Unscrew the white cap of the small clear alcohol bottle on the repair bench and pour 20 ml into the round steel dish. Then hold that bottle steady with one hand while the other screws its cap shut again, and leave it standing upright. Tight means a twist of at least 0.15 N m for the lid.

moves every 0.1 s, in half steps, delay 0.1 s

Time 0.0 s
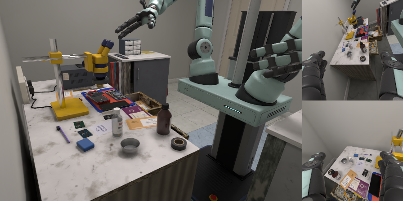C523 R480510484463543417417525550153t500408677i515590678m485590678e575442581 L578524379423544546562536570152t500592677i515409678m485409678e655445418

hold
R502500492501498497500t500504500i500497500m500497500 L495502499t500496500i500504500m500504500
R505500481500494493500t500507500i500493500m500493500 L485508498501500502500t500493500i500508500m500508500
R509502457501486486500t500510500i500490500m500490500 L466518495504500502500t500490500i500510500m500510500
R516506434504476476500t500510500i500490500m500490500 L447528490504500502500t500489500i500510500m500510500
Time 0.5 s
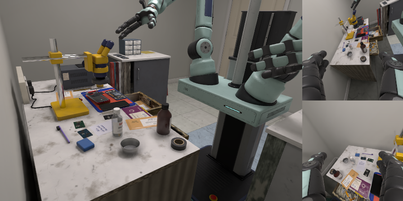C523 R481510482467544417416527547149t500414677i515585679m485585679e574442581 L575525378422543546562536570149t500587677i515416678m485416678e654446417

R525512414508470467500t500509500i500490500m500490500 L430536489505500504500t500491500i500510500m500510500
R531520409515468460500t500507500i500489500m500489500 L419544491506500506500t500493500i500510500m500510500
R534530414522470459500t500506499i500490499m500490499 L412548495508498505500t500494500i500511500m500511500
R532538422529474459500t500506499i500490499m500490499 L412550498508496502500t500494500i500511500m500511500
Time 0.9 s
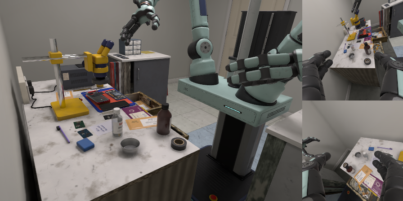C523 R487514464497556417417545533125t500425677i515572679m485572679e556441575 L561533376422539548561534571125t500575677i515428678m485428678e649450406

R527542432534482460500t500506500i500490500m500490500 L412550505508496502500t500494500i500511500m500511500
R518548442539488464500t500507500i500489500m500489500 L412550509508496502500t500493500i500511500m500511500
R510552447545494470500t500508500i500488500m500488500 L414552513509496499500t500492500i500511500m500511500
R499558449551502476500t500509500i500488500m500488500 L414554517509494499500t500492500i500504500m500504500
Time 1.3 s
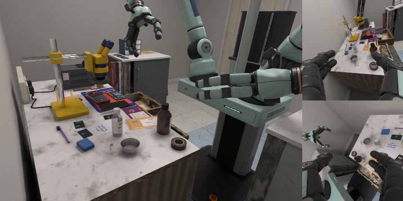C523 R493523451524572435427557537104t500432677i515559678m485559678e533445563 L542544377420535550560530574104t500568677i515441678m485441678e641458393

R488560449554510481500t500509500i500488500m500488500 L413556523511494498500t500491500i500504500m500504500
R477562451554518488500t500509500i500489500m500489500 L416558528510494496500t500491500
R465560451551526495500t500509500i500488500m500488500 L418560531511494495500t500501500i500503500m500503500
R458556451548534501500t500509500i500489500m500489500 L421560539510494494500t500492499i500511499m500511499
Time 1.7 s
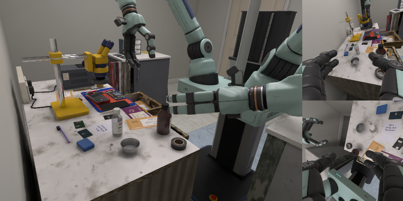C523 R490537441530588464438547563080t500443677i515545678m485545678e516453543 L524556382420532550558523578088t500557677i515446678m485446678e629466384

R455554450542538507500t500509500i500495500m500495500 L423560542510494494500t500501500i500501500m500501500
R453552449538542512500t500510500i500496500m500496500 L427560545512494493500t500496500i500498500m500498500
R451548450533546515500t500511500 L431562549513496490500
R451546450529550517500t500501500 L436562553510496489500
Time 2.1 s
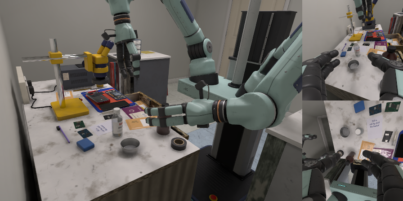C523 R480548431518597485459521589061t500454677i515537678m485537678e512461519 L508568391420531551557513581084t500556677i515449678m485449678e616476378

R456544454523548519500t500509498i500491498m500491498 L443560553510496489500
R463538462518544517500t500502500i500499500m500499500 L453552550508496490500
R471528471512536516500t500505500 L464542541506496491500
R480518482507526512500 L477528528505496492500
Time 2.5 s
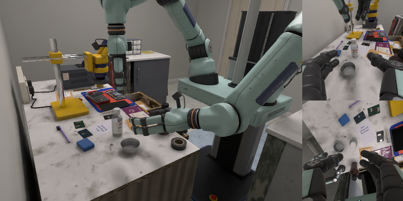C523 R472557422504600498489503599049t500461676i515533677m485533677e514469500 L497580401421533552556503583085t500554677i515447678m485447678e604485376

R488510491504514507500 L489516516
L495506508
hold
R500500500498500501500
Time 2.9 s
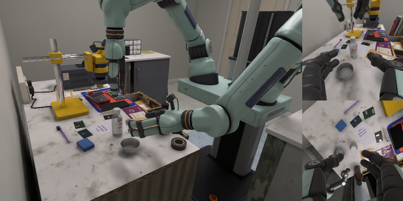C523 R469559420500600501498499600050t500463676i515535678m485535678e515472494 L494583404421534551555500584085t500554677i515447678m485447678e600487376

hold
hold
R499506503 L493506507i500501500m500501500
R498514504 L483514515t500496500i500505500m500505500
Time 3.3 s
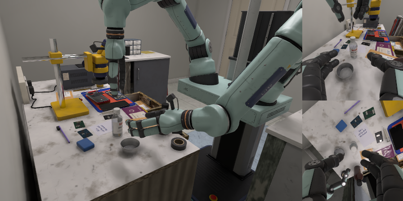C523 R469559420500600500498500600050t500463676i515535678m485535678e516472494 L494583404421534551555500584085t500554677i515447678m485447678e600487376

R498518504 L467526527t500492500i500508500m500508500
R497516502 L452536536t500489500i500510500m500510500
R498510501 L437544546t500493499i500505500m500505500
L428548551t500500499i500501500m500501500
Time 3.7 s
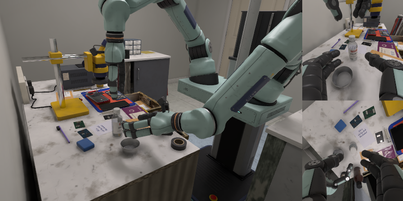C523 R469562421500600500498500600050t500463676i515535678m485535678e515472495 L486589410422534552555500584068t500546677i515455678m485455678e594492376

L433542548t500499500i500502500m500502500
L447532540t500492499i500506499m500506499
L462522526t500482497i500513498m500513498
L475516517t500499500i500501500m500501500
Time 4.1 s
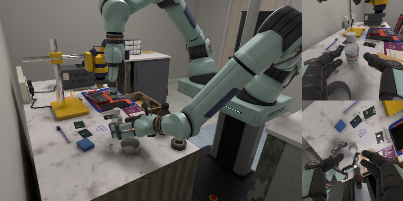C523 R469562421500600500498500600050t500463676i515535678m485535678e515472495 L473598419422534552555500583059t500541676i515459678m485459678e582502378

L486508508
L494504506t500509502
L497500502
hold
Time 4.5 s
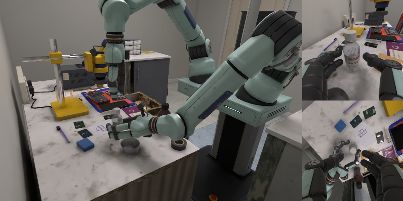C523 R469562421500600500498500600050t500463676i515535678m485535678e515472494 L470599421421534551555500584060t500542677i515459678m485459678e579505379

Lt500501500
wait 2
R500508500t500503500i500497500m500497500 L502498499t500496500i500503500m500503500
R500520500t500505500i500495500m500495500 L501496497t500495500i500505500m500505500
R500540500 L501496497t500495500
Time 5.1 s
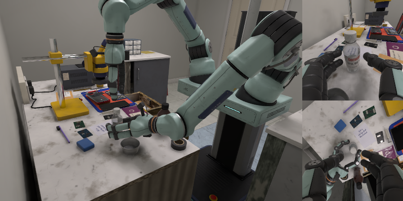C523 R469564421500600500498500600048t500464676i515534678m485534678e515473494 L470599421421534551555500584059t500541677i515460678m485460678e579505379

R500556500t500502500i500498500m500498500 L501498497t500495500i500505500m500505500
R500562500t500509498i500493499m500493499 Lt500495500i500505500m500505500
R500558500t500500501i500499500m500499500 Lt500494500i500505500m500505500
R499542498t500506499i500495499m500495499 Lt500494500i500505500m500505500
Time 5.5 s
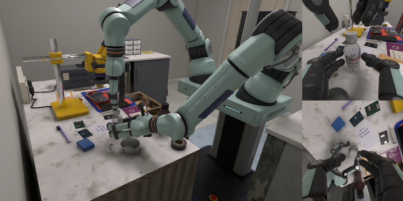C523 R469575421500600500498500600036t500471676i515528678m485528678e513476493 L470599420421534551555500584047t500535677i515466678m485466678e579504379

R500526500t500497501i500502501m500502501 Lt500494500i500505500m500505500
R502514499 Lt500498500i500505500m500505500
R500508500 Li500501500m500501500
R500504500 Lt500488496i500508498m500508498
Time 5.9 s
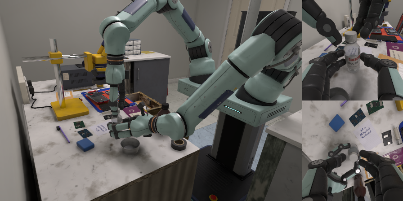C523 R469580421500600500498500600037t500469676i515529678m485529678e512478491 L470599420421534551555500584040t500532677i515470678m485470678e579505379

Ri500501500m500501500 Lt500476491i500516495m500515495
Lt500469487i500522492m500522492
Lt500471488
Li500523493m500523493
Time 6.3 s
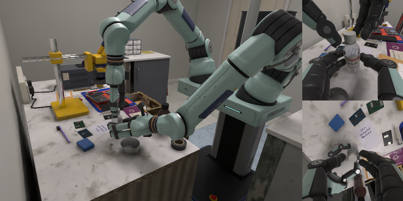C523 R469581421500600500498500600039t500469677i515530678m485530678e512478491 L470599420421534551555500584036t500529676i515470678m485471678e579505379

Lt500472489
hold
R501500497t500503500i500496500m500496500
R501500495t500505500i500494500m500494500
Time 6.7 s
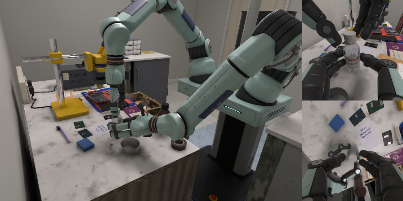C523 R469581421500600500498500600039t500469677i515530678m485530678e512478491 L470599420421534551555500584036t500529676i515470678m485471678e579505379

hold
Rt500505500i500494500m500494500
Rt500505500i500494500m500494500
Rt500505500i500494500m500494500
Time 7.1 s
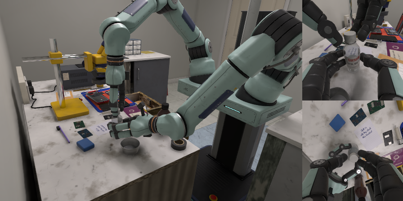C523 R469581420500600500498500600026t500475676i515523678m485523678e512478491 L470599420421534551555500584036t500529676i515470678m485471678e579505379

R500498500t500505500i500494499m500494499
Rt500505500i500494499m500494499
Rt500505500i500494500m500499500
Rt500505498i500496498m500496498
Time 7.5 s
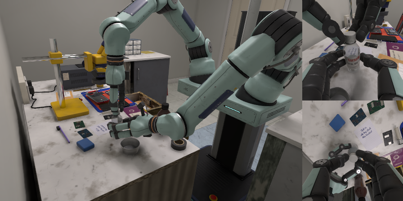C523 R469581420500600500498500600017t500479677i515518678m485518678e512478491 L470599420421534551555500584036t500529676i515470678m485471678e579505379

Rt500515493i500489495m500487495
Rt500524488i500481491m500479491
Rt500519492i500485494m500484494
Rt500518492m500484494
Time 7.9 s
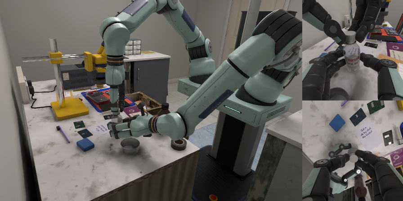C523 R469581420500600500498500600013t500482676i515516677m485517678e512478491 L470599420421534551555500584036t500529676i515470678m485471678e579504379

Rt500519492i500484494m500483494
Rt500519491
hold
hold
R502496499t500522490i500482493m500481492
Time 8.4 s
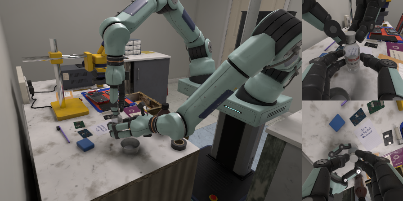C523 R469581420500600500498500600013t500482676i515516677m485517678e512478491 L470599420421534551555500584036t500529676i515470678m485471678e579504379

Rt500525488i500480492m500479491
Rt500526487i500479491m500478490
hold
hold
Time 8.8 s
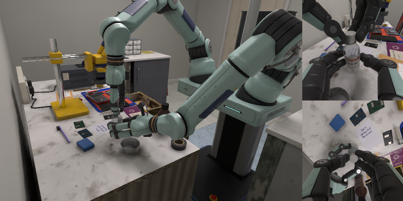C523 R469581420500600500498500600012t500482676i515516677m485516678e512478491 L470598420421534551555500584036t500529676i515470678m485471678e579504379

R500498500499488498500
R500498500499474498500
R500498500500456500500e487504513
R503496501500438500500
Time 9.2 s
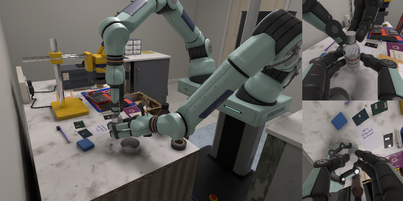C523 R469581420501600500486500599012t500482676i515516678m485516678e511479491 L470599420421534551554500584036t500529676i515471678m485471678e579504379

R501496502500422500500
R501496502498412501500
R501498502497406499500
R501496502499406498500
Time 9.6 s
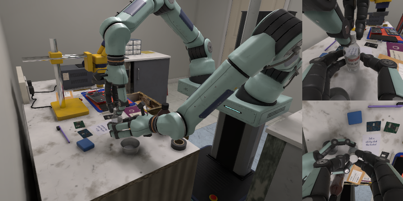C523 R469580420500600500435500576012t500482676i515516678m485516678e508480494 L470598420421534551554500584036t500529676i515471678m485471678e579504379

R501498502500408500500
R501498502500408500500
R501496502500410500500
R499496503499410498500e482508516
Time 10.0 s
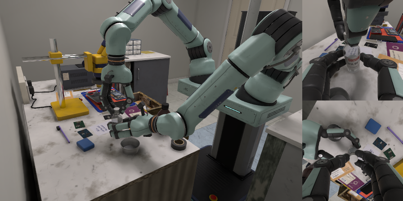C523 R469580421500600500402500519012t500482676i515516678m485516677e506481496 L470598420421534551555500584036t500529676i515471678m485471678e579504379

R499498503499410498500
R499498503500410500500
R501498502500412500500e484510512
R501496502500412500500
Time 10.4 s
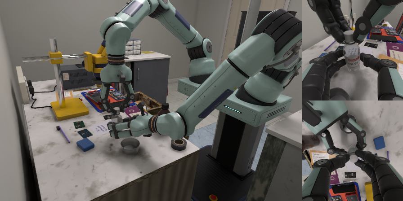C523 R469580421500600500410500455012t500482676i515516678m485516677e502482499 L470598420421534551555500584036t500529676i515471678m485471678e579504379

R497498502500410500500e482514513
R498496501500410500500
R498496501500412500500
R498496501500414500500
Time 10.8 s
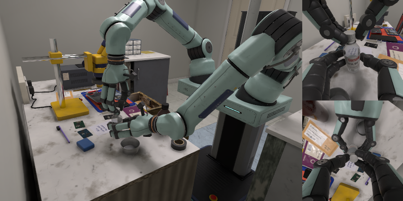C523 R469580421500600500455500411012t500482676i515516678m485516678e499485501 L470598420421534551555500584036t500529676i515471678m485471678e579504379

R498498501502414499500
R497498499500414500500
R497498499500414500500
R497496499500414500500e488510507 Lt500473490i500523492m500523492
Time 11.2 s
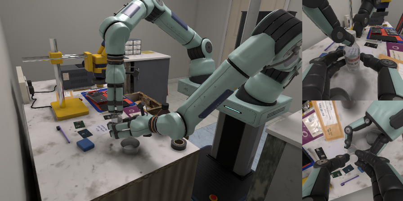C523 R469580421500600500516500401012t500482675i515516678m485516678e497486502 L470599420421534551555500584036t500529676i515471678m485471678e579504379

R497496499500414500500
R497498499500414500500
R499498498500414500500
R499496498500414500500
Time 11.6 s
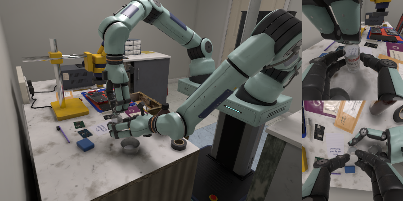C523 R468580421500600500571500429012t500482675i515516678m485516678e495488503 L470599420421534551555500584036t500529676i515471678m485471678e579504379

R499496498500414500500
R499496498500414500500
R499498498500414500500e491512505
R501498497500414500500e485520509
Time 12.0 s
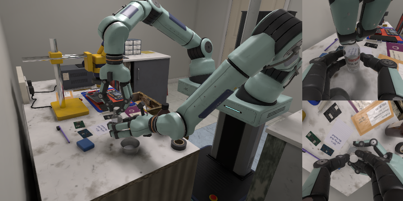C523 R468580421500600500599500484012t500482675i515516678m485516678e494489503 L470598420421534551555500584036t500529676i515471678m485471678e579504379

R499498498498416501500e480524513
R499496498498430501500
R502500499500450500500
R502498499500472500500e497504499
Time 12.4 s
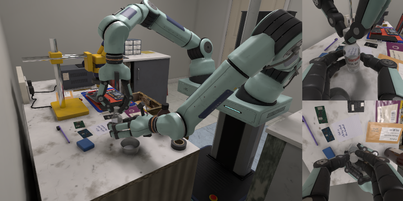C523 R468579420500600500593500538012t500482675i515516678m485516678e491493505 L470599420421535551555500584036t500529676i515471678m485471677e579504379

R500496500
R498492501500498500500
R500490500
hold
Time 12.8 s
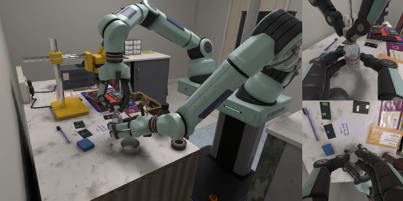C523 R468578420500600500589500546012t500482675i515516678m485516678e491493505 L470599420421535551555500584036t500529676i515471678m485471677e579504379

R500498500
hold
hold
hold
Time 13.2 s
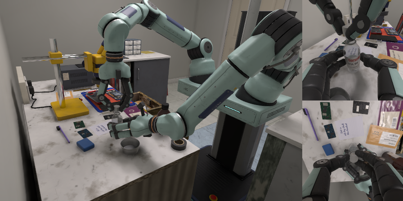C523 R468578420500600500589500546012t500482675i515516678m485516678e491493505 L470599420421534551555500584036t500529676i515471678m485471677e579504379

hold
hold
R500502500
hold
